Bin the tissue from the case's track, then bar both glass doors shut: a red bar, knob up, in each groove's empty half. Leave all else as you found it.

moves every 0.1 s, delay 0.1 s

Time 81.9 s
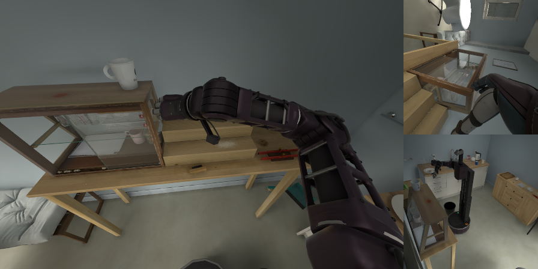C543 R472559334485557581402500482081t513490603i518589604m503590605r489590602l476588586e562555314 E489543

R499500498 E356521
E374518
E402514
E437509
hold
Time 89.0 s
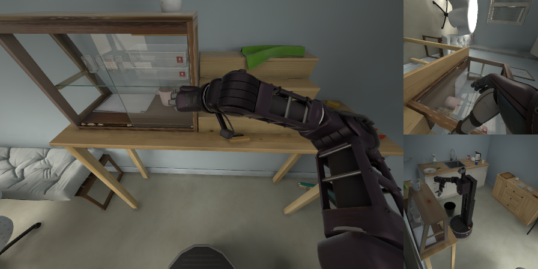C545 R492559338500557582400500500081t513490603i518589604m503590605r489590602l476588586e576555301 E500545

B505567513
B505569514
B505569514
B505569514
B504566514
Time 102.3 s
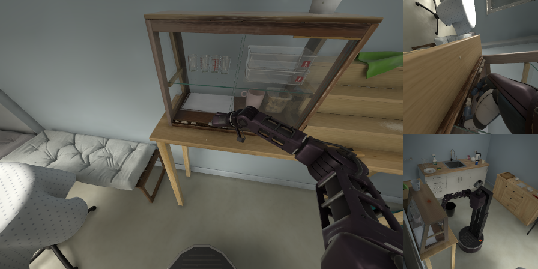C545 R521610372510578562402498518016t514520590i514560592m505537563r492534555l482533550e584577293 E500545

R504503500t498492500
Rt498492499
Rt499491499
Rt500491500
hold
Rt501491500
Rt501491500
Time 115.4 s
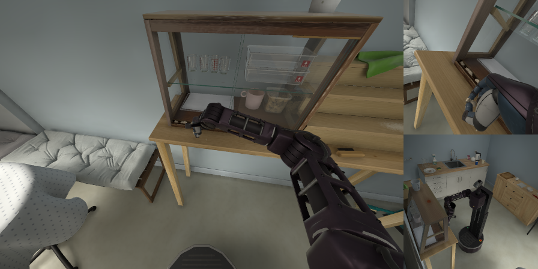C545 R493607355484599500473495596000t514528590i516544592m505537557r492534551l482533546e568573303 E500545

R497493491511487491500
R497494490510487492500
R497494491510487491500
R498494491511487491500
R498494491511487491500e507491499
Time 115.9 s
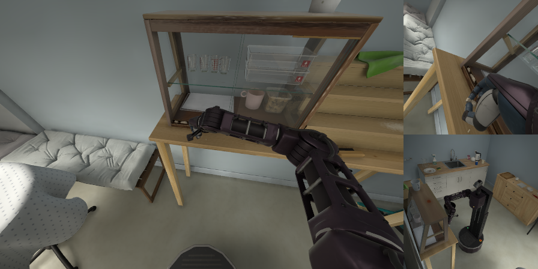C545 R493604352497599517450484585000t514528590i516544592m505537557r492534551l482533546e570570303 E500545

R498494491511487492500
R498495490510487492500
R498495490510487491500
R498494491510487491500
R498494491510487491500
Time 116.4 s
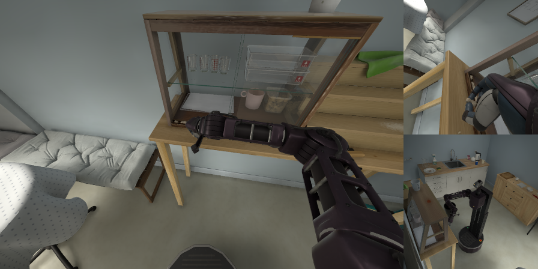C545 R493601348506593535430479568000t514528590i516544592m505537557r492534551l482533546e573567302 E500545

R499495491511487491500
R499495491511487492500
R499495491510487492500
R499495491510487491500
R498495491511487491500
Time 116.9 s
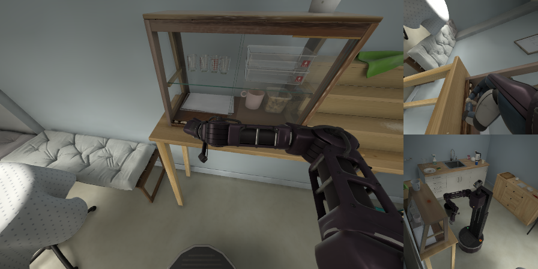C545 R493598345509584554413480546000t514528590i516544592m505537557r492534551l482533546e576564301 E500545

R499495491511487491500
R499495491510487492500
R499495491510487492500e507491497
R499495491511487491500e507490497
R499495491511488491500e505490498
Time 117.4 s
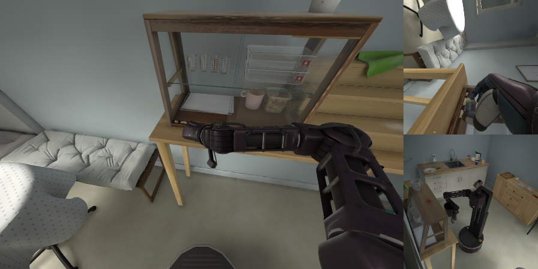C545 R493595341507571570403488522000t514528590i516544592m505537557r492534551l482533546e579561300 E500545

R499495492511487491500
R500496492510488492500
R500496495506492495500
hold
hold
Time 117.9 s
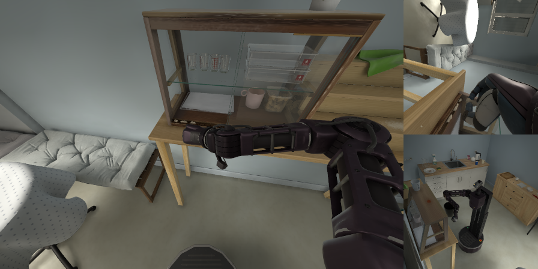C545 R493591338500557582400500501000t514528590i516544592m505537557r492534551l482533546e581556298 E500545

hold
B500498497
B500493486
B501486472
B501479458
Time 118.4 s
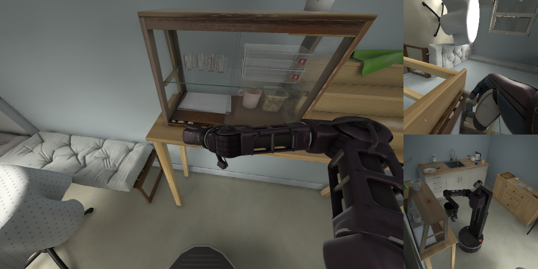C545 R493591338500558582400500500000t514528590i516544592m505537557r492534551l482533546e581556299 E500545

B501473446
B501468436
B501465432
B500463428
B500464428
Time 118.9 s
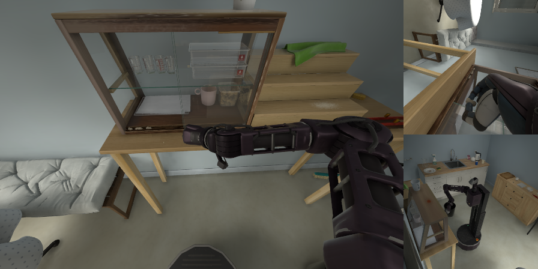C545 R493592338500558582400500500000t514528590i516544592m505537557r492534551l482533546e577556300 E500545

B500467434
B500470441
B501475451
B501482463
B501490478
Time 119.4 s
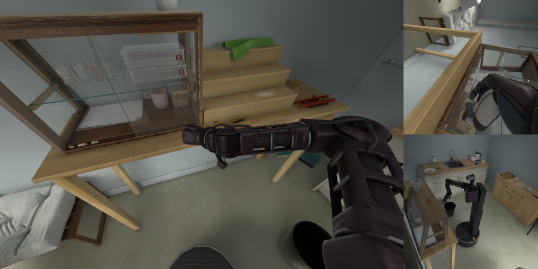C545 R492591338500558582400500500000t514528590i516544592m505537557r492534551l482533546e578556300 E500545

B501496491
B503495490
B506490477
B510483461
B514476448
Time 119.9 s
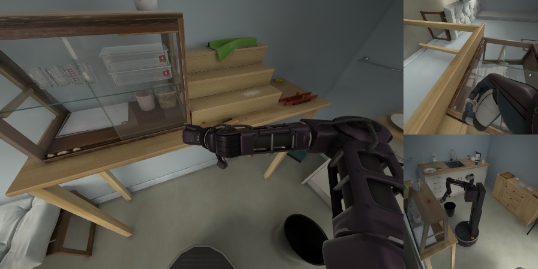C545 R493591338501557582400500500000t514528590i516544592m505537557r492534551l482533546e581556299 E500545

B517471439
B518469432
B518468429
B518468430
B517470433
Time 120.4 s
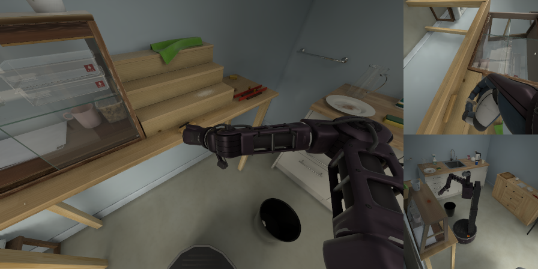C545 R493592338500558582400500500000t514528590i516544592m505537557r492534551l482533546e577556299 E500545

B515474441
B513478452
B510484464
B505491480
B503496491
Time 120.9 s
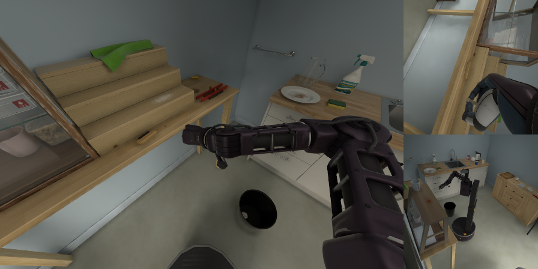C545 R492592338500558582400500500000t514528590i516544592m505537557r492534551l482533546e579556298 E500545

B505497488
B511494475
B518490461
B524486448
B528483439
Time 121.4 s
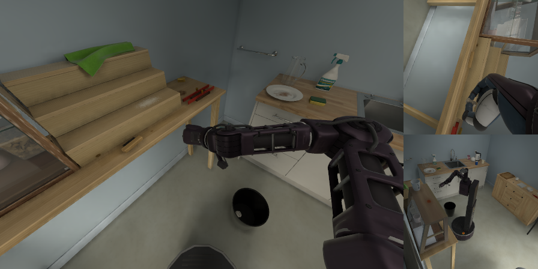C545 R493591338500557582400500500000t514528590i516544592m505537557r492534551l482533546e580556299 E500545

B530480432
B532479428
B531480429
B529482433
B526484441
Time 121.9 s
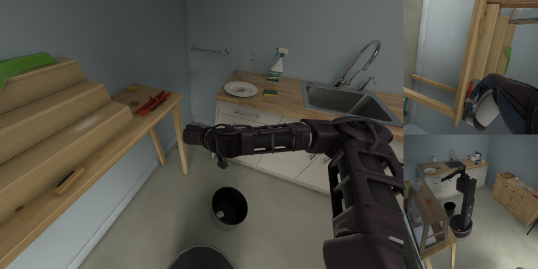C545 R493592338500558582400500500000t514528590i516544592m505537557r492534551l482533546e578556298 E500545

B522487452
B516490465
B509494480
hold
hold
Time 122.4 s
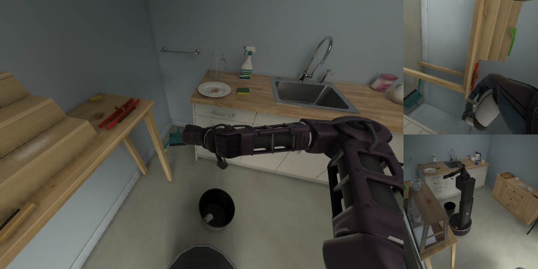C545 R492592338500558582400500500000t514528590i516544592m505537557r492534551l482533546e580556298 E500545

hold
hold
hold
hold
hold
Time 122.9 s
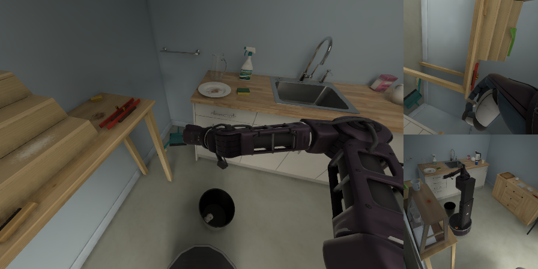C545 R493591338500558582400500500000t514528590i516544592m505537557r492534551l482533546e581556298 E500545

hold
R518510500497501498500
R538521501493502496500
R550527501492502496500
R549528501492502496500
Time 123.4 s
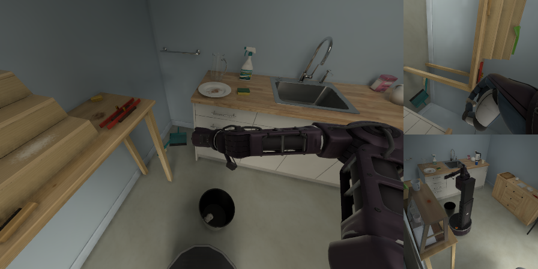C545 R503597338503562578400503502000t514528590i516544592m505537557r492534551l482533546e587556294 E500545

R546530501491502495500
R542531501491502494500
R536533501491502495500e513496486
R531537501491502495500e508500491
R522541501491502495500e501506499
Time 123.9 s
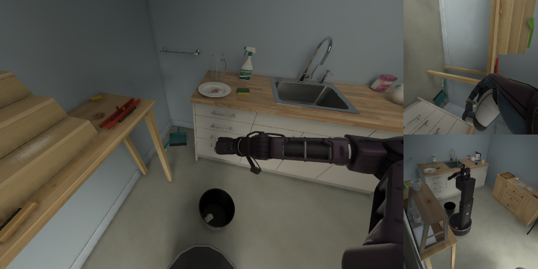C545 R524613339511572568401511504000t514528590i516544592m505537557r492534551l482533546e599556283 E500545

R516547501490502495500e494512506
R508550501491502495500e489516511
R503553501491502494500
R500556500491502494500
R499556500491502495500
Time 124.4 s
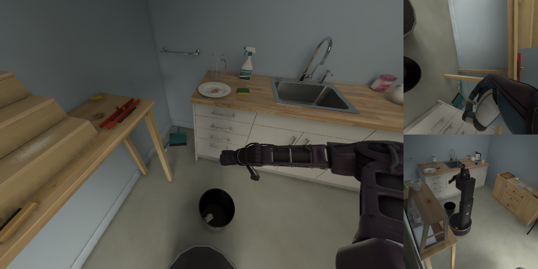C545 R531639339520581555402521504000t514528590i516544592m505537557r492534551l482533546e595562287 E500545

R498556500491502495500
R498556500491502495500
R498556500491502494500
R499555501491502494500
R499555501491502495500e464530510
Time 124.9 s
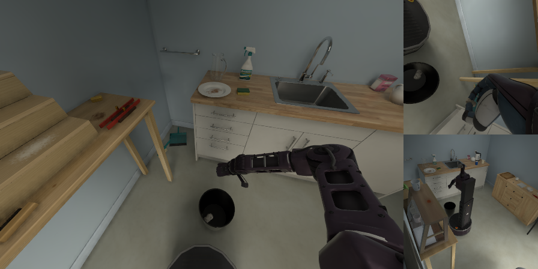C545 R531668339529587540405530503000t514528590i516544592m505537557r492534551l482533546e581575295 E500545

R499555501491502495500e465539502
R499555501491503495500e463546494
R498554501492503495500
R498545501493502496500
R499535501495501496500
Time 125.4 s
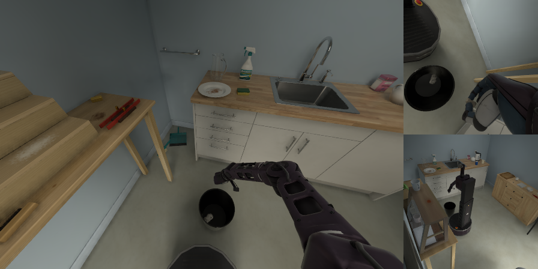C545 R531696339538589524408539502000t514528590i516544592m505537557r492534551l482533546e562595296 E500545

R499528501496501497500
R500521498497501498500
R500511496
hold
hold
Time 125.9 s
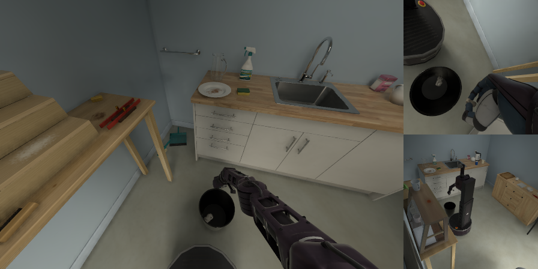C545 R531707339541589518409541501000t514528590i516544592m505537557r492534551l482533546e540610288 E500545

hold
hold
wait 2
R500499501
hold
R499499500
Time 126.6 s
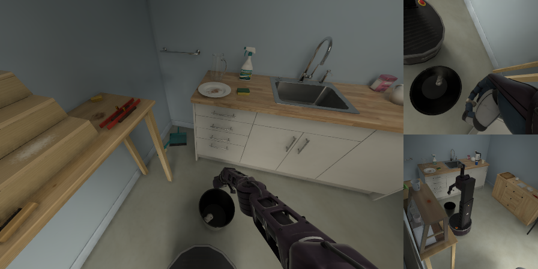C545 R531707339541589519409542501000t514528590i516544592m505537557r492534551l482533546e539610288 E500545

R499499499
hold
R499499500t500502500i500499499e507499502
R499497500t500497501i499506500m500500502r500500502l500500501
R500494500t500492501i498514500m500500504l500499502
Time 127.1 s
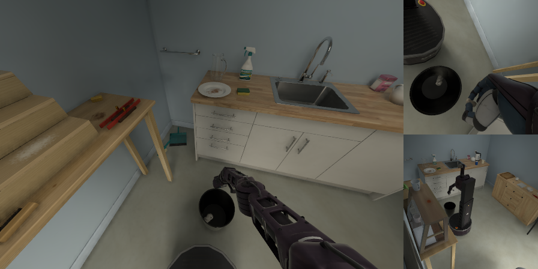C545 R531706339541589519409542501000t514528590i516544592m505537557r492534551l482533546e539610288 E500545

R500491499t500490501i498515499m500500505l500499502
R497484500501499501500t500492501i499512499m500500503r500500502l500499502
R492474499504499502500t500496499i500505499
R489467497506499503500i500501500l500500501
R487461494507498505500r500500501e536463515
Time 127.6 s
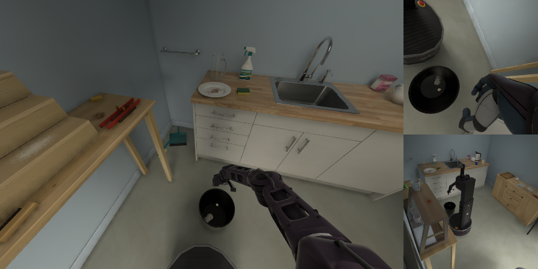C545 R530700340540589522409541501018t514518591i514561591m505537562r492534554l482532549e553602293 E500545

R484455494507498505500l500501501e535465508
R482449495509498506500
R481447496510498506500
R482447497510498506500
R482448497510498506500
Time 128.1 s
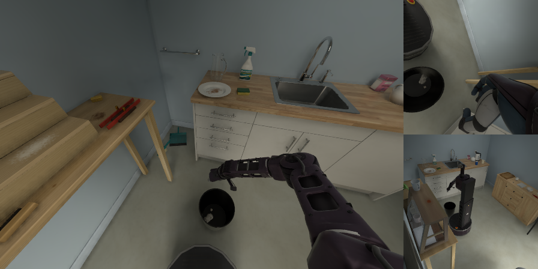C545 R522677338532588536406533503018t514518590i514561591m505537562r492534555l482533550e571586297 E500545

R482449498510498505500
R482449498509498505500
R482448498509498505500
R483449497510498505500
R483450497510498505500
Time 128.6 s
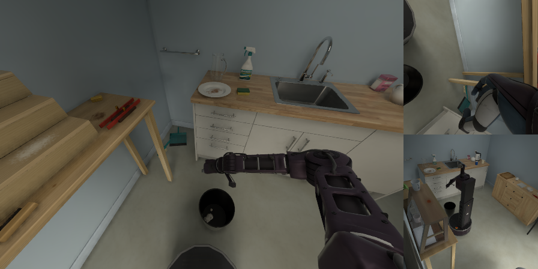C545 R513651338522583552403523504018t514518590i514561591m505537562r492534555l482533550e581579294 E500545

R482449497510498505500e507485500
R482449498510497506500e504483502
R482449498510497505500
R482450498510498505500
R482449497510498505500
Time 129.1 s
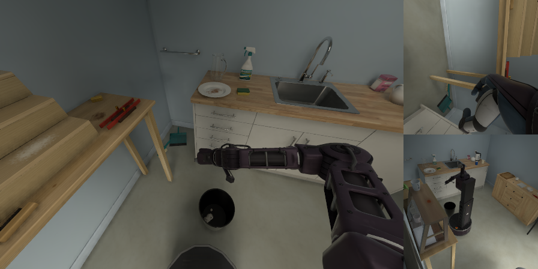C545 R505625338512574566401513503018t514518590i514561591m505537562r492534555l482533550e585571294 E500545

R482450497510498506500
R482449497510498506500
R482450497510498505500
R482449498510497505500
R486462498508498504500e496484505
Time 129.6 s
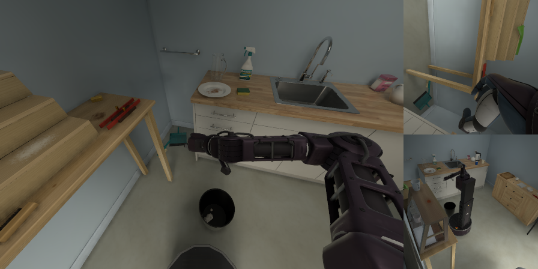C545 R496599337503562578400503502018t514518590i514561591m505537562r492534555l482533550e583564296 E500545

R493482498
hold
hold
R499500500
hold
hold
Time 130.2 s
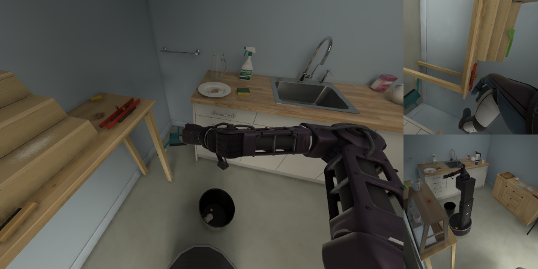C545 R492589337500557582400499500018t514518590i514561591m505537562r492534555l482533550e582560298 E500545

R498500499
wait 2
R499500499
B498501504
B493504516
B485508531
B478512545
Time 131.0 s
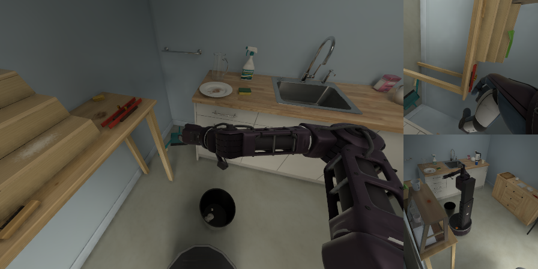C545 R492589336500557582400499500018t514518590i514561591m505537562r492534555l482533550e581560297 E500545

B473515555
B469517564
B465518570
B465518571
B466518569
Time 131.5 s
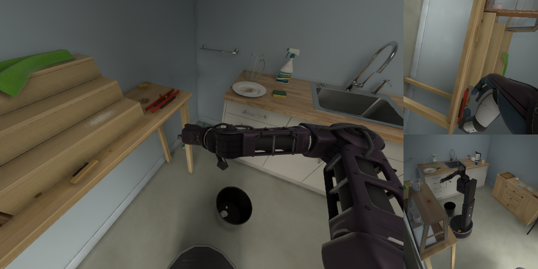C545 R492589336500557582400500500018t514518590i514561591m505537562r492534555l482533550e582560298 E500545

B469516564
B474514554
B480511542
B486508529
B494504514
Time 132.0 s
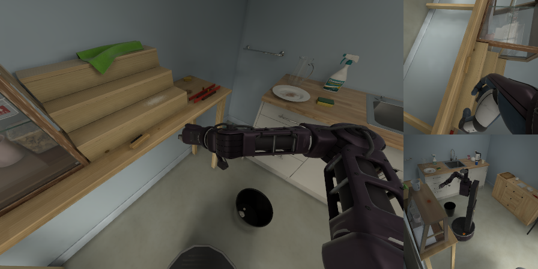C545 R493589337500556583400500500018t514518590i514561591m505537562r492534555l482533550e582560298 E500545

B497503508
B495508517
B491516532
B486522547
B482527558
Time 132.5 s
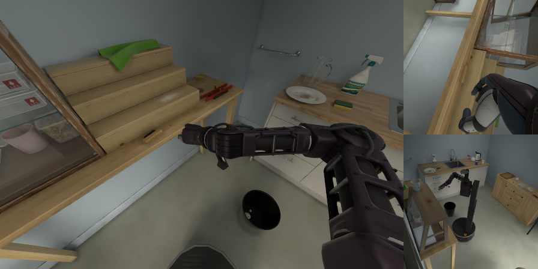C545 R492589337499557582400499500018t514518590i514561591m505537562r492534555l482533550e580560297 E500545

B480530565
B479532569
B478533571
B478532570
B480529563
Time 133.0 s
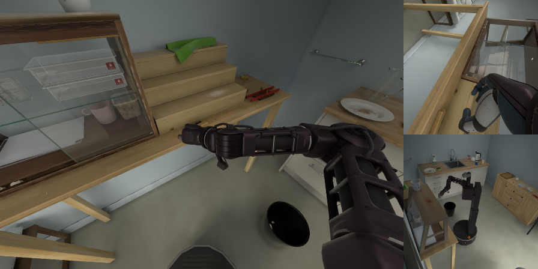C545 R492589336500557582400499500018t514518590i514561591m505537562r492534555l482533550e581560298 E500545

B484524553
B488520543
B492513528
B496506513
B499504509
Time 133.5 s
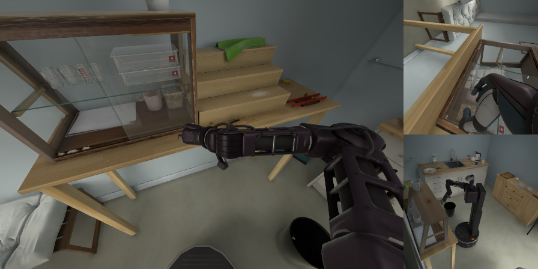C545 R493589337500557582400500500018t514518590i514561591m505537562r492534555l482533550e583560298 E500545

B500510517
B499518532
B498525546
B497532557
B496536565
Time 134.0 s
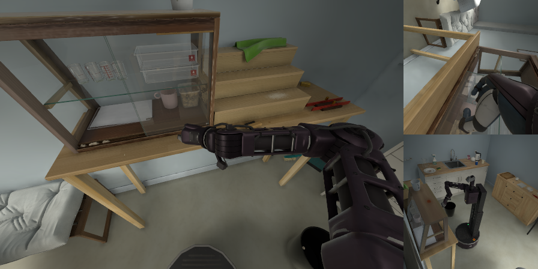C545 R491589337499557582400499500018t514518590i514561591m505537562r492534555l482533550e580560298 E500545

B496539570
B496539570
B496538569
B496534563
B497530556
